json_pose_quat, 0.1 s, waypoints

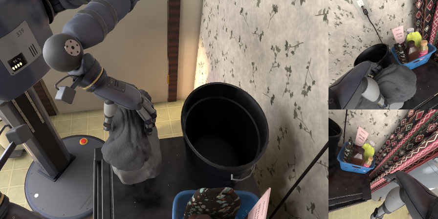R 603 -345 304, 0 0 -100, 100 0 0, 96, tips 15 -12 123, 21 106 124, 4 106 125, -13 107 122, -28 104 102. L 552 -73 269, 11 -18 -98, -84 -54 0, 81, tips 0 3 123, 21 -93 125, 4 -92 126, -12 -92 121, -29 -88 108. Camera 812 -349 815, -31 53 -79, 87 50 -1
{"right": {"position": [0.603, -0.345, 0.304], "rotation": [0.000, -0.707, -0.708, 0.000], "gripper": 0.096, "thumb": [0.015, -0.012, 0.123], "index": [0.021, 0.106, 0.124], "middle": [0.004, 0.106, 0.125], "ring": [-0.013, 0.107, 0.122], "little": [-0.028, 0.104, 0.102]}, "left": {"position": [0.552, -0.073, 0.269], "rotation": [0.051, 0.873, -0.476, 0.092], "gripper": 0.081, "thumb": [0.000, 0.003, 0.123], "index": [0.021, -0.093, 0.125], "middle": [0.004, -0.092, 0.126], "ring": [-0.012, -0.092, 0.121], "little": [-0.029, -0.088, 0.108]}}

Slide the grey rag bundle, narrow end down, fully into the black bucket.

{"right": {"position": [0.602, -0.345, 0.303]}, "left": {"position": [0.555, -0.070, 0.343], "rotation": [0.050, 0.873, -0.476, 0.091], "gripper": 0.066, "thumb": [0.000, -0.029, 0.125], "index": [0.021, -0.083, 0.126], "middle": [0.004, -0.083, 0.125], "ring": [-0.012, -0.084, 0.121], "little": [-0.028, -0.084, 0.109]}}
